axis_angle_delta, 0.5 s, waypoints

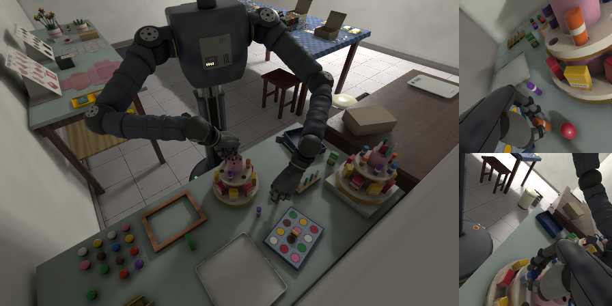R 418 -86 165, -2 0 -100, -32 95 0, 9, tips 14 34 125, 24 58 126, 6 58 125, -10 43 56, -22 42 51. L 589 51 52, 0 0 -100, -38 93 0, 9, tips 15 -33 124, 24 -56 126, 6 -59 125, -10 -42 56, -22 -41 51. Base. Camera 936 -235 740, -66 21 -73, 35 94 -5

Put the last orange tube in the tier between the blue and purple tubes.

right position: 0.0 0.0 -0.6; gripper: 1.2; thumb: 0.0 -0.2 0.0; index: 0.0 0.2 0.0; middle: 0.0 0.2 0.0; ring: 0.0 -0.1 0.0; little: 0.1 0.0 0.0
left position: 0.0 0.0 -0.1; gripper: 0.0; thumb: 0.2 -1.3 -0.4; index: -0.2 0.6 -0.2; middle: 0.0 0.5 -0.2; ring: 0.0 0.0 0.0; little: 0.0 0.0 -0.1
base: 0.0 0.0 0.0
